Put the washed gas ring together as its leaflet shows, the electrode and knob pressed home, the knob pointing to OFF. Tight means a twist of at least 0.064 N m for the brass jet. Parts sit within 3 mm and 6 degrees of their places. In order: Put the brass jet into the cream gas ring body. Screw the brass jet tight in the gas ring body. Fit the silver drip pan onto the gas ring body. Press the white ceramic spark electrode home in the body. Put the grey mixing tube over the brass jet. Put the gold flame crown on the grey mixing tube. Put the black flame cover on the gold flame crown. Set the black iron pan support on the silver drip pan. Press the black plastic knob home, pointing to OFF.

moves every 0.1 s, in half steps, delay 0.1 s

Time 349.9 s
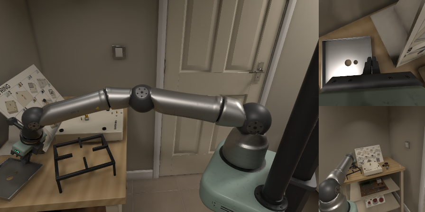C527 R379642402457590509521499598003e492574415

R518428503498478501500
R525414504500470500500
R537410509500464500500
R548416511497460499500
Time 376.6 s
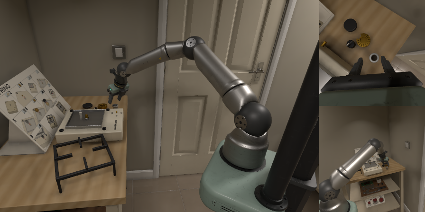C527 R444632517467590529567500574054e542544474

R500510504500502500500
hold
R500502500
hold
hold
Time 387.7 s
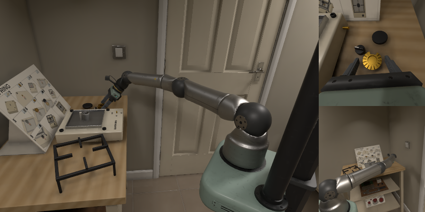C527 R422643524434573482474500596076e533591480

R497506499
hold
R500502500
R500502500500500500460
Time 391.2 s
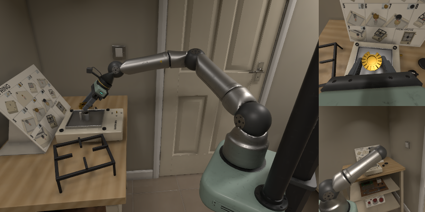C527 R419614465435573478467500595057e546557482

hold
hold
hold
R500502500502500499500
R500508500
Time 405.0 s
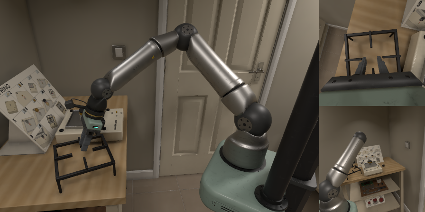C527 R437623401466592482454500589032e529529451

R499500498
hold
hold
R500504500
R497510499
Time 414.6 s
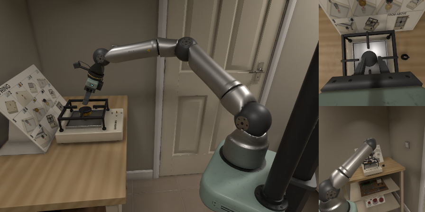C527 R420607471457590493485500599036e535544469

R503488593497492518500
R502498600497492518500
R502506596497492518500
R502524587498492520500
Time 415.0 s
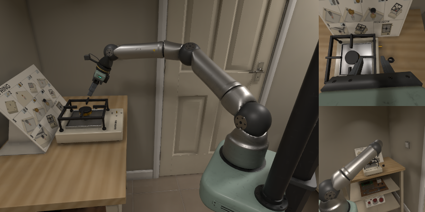C527 R420605491446584488479500598052e539554478

R500542576498494520500
R500560560497494518500
R498576545496492516500
R498582536496494516500
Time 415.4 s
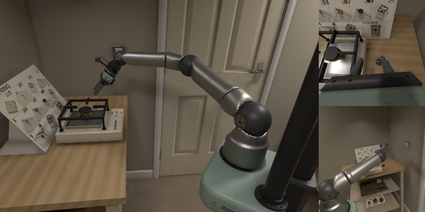C527 R420616507436575482473500596052e541571483

R497580527496494516500
R496564516497496511500
R494546510499498505500
R495526503
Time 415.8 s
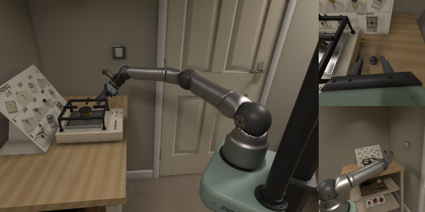C527 R419632512430568478470500595052e540585484

R498512501499500503500
R500504500
R500502500
hold
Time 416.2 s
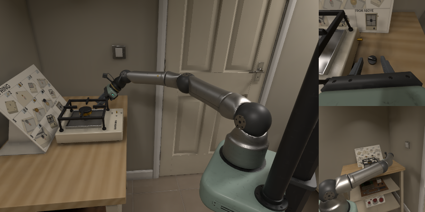C527 R419635513429566477469500595052e540587484

hold
hold
R497504499502498499500
R495508499
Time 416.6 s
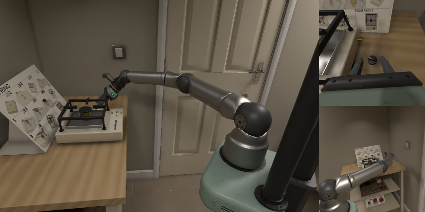C527 R418635512429567477469500595052e539587484

R492514498500498500500
R491520496
R488524495500498500500
R489524497
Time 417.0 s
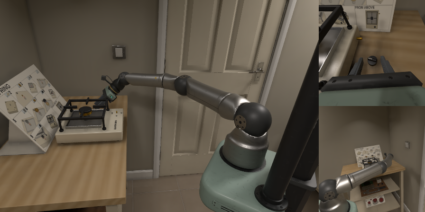C527 R416639512430567476467500595052e536590482

R489522497
R492518498
R495514499
R497508499
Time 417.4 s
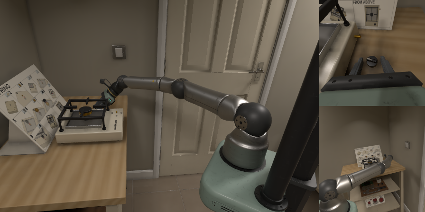C527 R414643511430567476467500595052e533593480

hold
R500500500
R500500500500500500460
R500500500500500500460
R500500500500500500460
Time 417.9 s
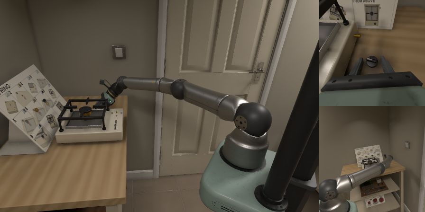C527 R414644511430567476467500594035e533593479

R500500500500500500490
R500500500500500500490
R500500500500500500490
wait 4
R500494500
R500486500500502500500
R502468499500508500500
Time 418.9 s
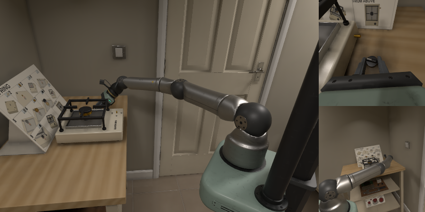C527 R414643511430567476467500595033e533592480

R505450497500514500500
R510428497500524500500e549416525
R512412493500534500500e552388518
R519402489499542498500
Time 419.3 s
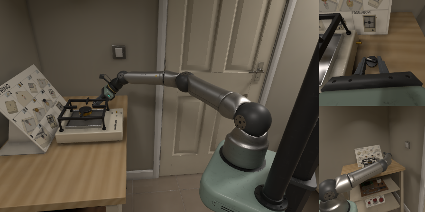C527 R415630510427567487482499598033e543575485

R521400488499546498500
R528410481500548500500
R537426472500550500500
R546446464499548498500
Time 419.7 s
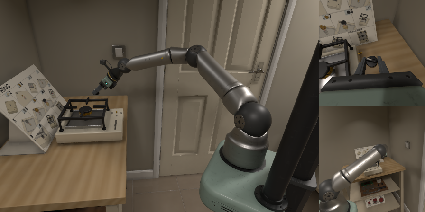C527 R421609507427567514518499598033e547538473

R555462459499544498500
R552478463500538500500e465396363
R542490469500530500500e465434384
R533502474499524498500
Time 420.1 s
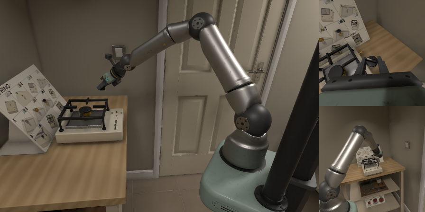C527 R433602499434567535546500589033e541514444

R533502474499522498500
R535500473500522500500
R534506476500522500500
R532512479502522499500
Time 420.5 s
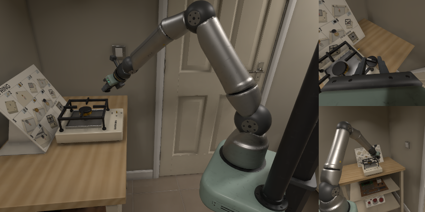C527 R441602492440567544560501580033e533509420

R531514482502524499500
R529514479502524499500
R530528480502528499500
R529548483500536500500
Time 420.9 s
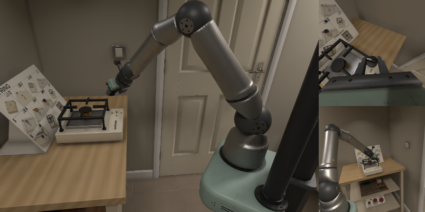C527 R448605488449567555574500568033e525513400

R523558487500536500500
R514558496502528499500
R505546501502518499500
R501526502
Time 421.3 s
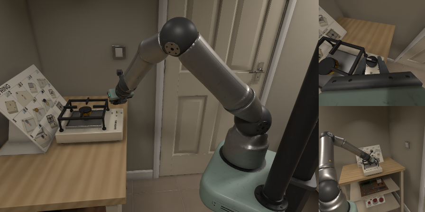C527 R452618486464567565587500549033e514524388

R500510500499502498500
R500504500
hold
hold
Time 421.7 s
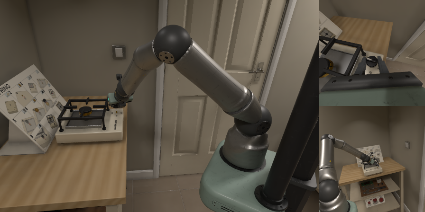C527 R452620486466567566588500547033e513525389

hold
R500504500
R500510500
R500516500
R498522501
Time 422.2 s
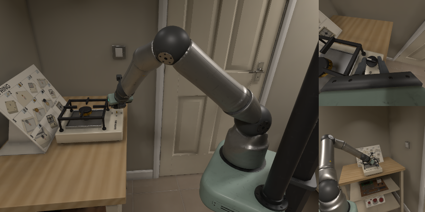C527 R452622486466567566588500547033e512527388

R498526501
R500526500
R502522499
R499516498
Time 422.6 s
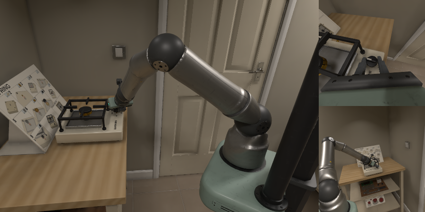C527 R452627486466567566588500547033e508532387

R500510500
R500506500
hold
hold
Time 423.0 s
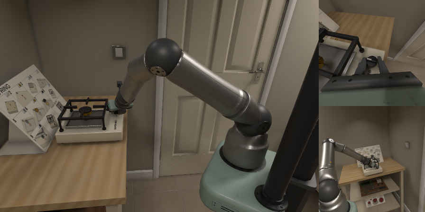C527 R452629486465567566588500547033e508533386

hold
R500508500
R500512500
R500516500
R500522500
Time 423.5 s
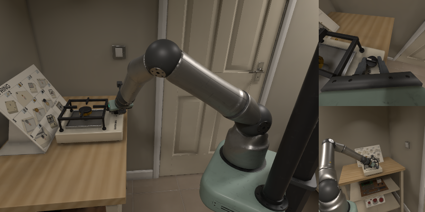C527 R452629486465566566588500547033e507534385

R500528500
R499532498
R499534498e486524496
R499532498e489518502
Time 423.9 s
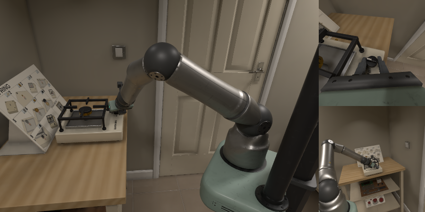C527 R452629486465565567589500546033e506537383

R499526498e497502511
R499516498e504490519
R499510498e505486520
R499504498e507482519
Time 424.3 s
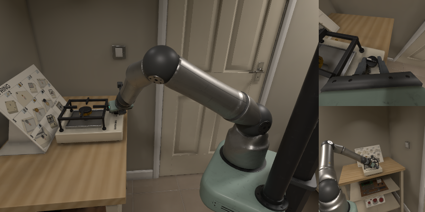C527 R452629486465566567589500546033e506536383

Re505486516
hold
hold
R499502498
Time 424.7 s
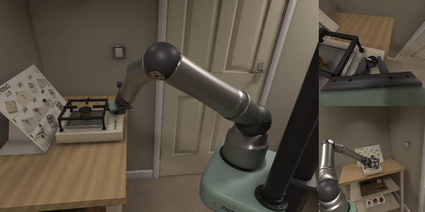C527 R452629486465566566589500546033e507535384

R499500498
R499498498
hold
R499496498
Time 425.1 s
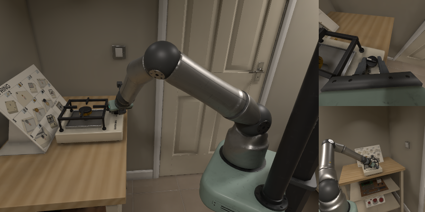C527 R452629486466567566589500546033e507535385

hold
hold
R499498498500498500512
R499500498
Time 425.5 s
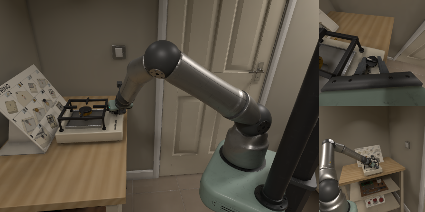C527 R452629486465567566588500547033e507535385

hold
R501500502500500500500
hold
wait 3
R501496497
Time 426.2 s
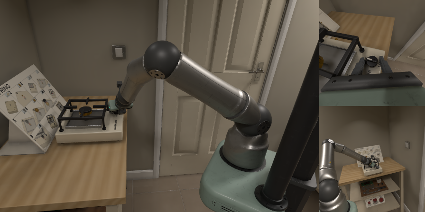C527 R452629486465567566588500547045e507534385

R501490495
R505482493
R507474489499498498500
R512460484496494498500
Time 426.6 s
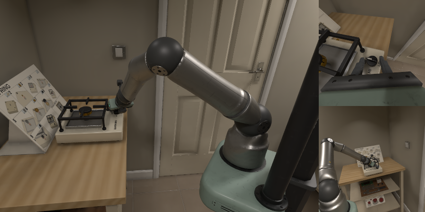C527 R452625484465567565588500548045e510530385

R520452482493490495500
R523448480486484492500
R526448481485480490500e609400605
R526444481485480490535e612422597
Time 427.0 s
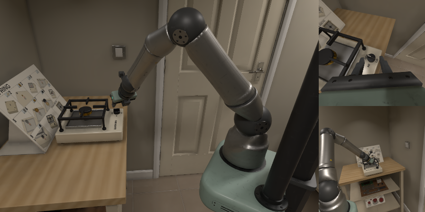C527 R458614480462574555582499557045e528510401

R525450476485480490500
R526452481485480490500
R524458482486478487500
R522464483485476486500
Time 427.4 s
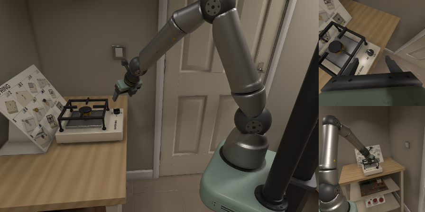C527 R463603476461582541572499569080e549500417

R522470485484474484500
R513486490483474482500
R501502497484476484500e511510551
R491512505489480488500
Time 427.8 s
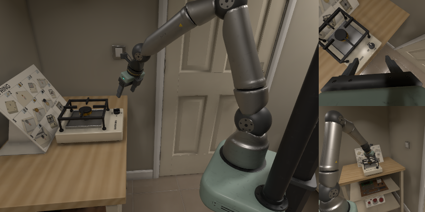C527 R466599473466591524557500582080e557499427

R491512508493488492500
R492510502498494497500e496512525
Re504506519
hold
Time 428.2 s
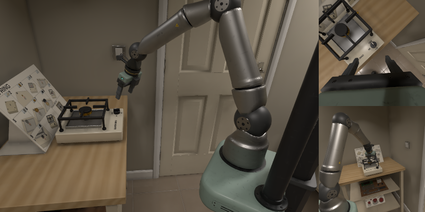C527 R465601475468593520552500585080e556501433

R500500500
hold
hold
hold
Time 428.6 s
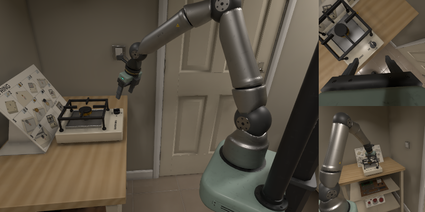C527 R465601475468593520552500585080e556501433

hold
hold
hold
hold
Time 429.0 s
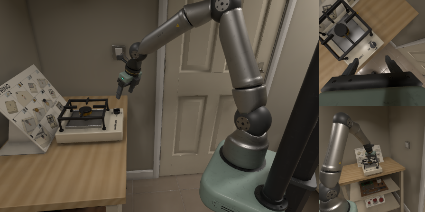C527 R465601475468593520552500585080e556501433

done
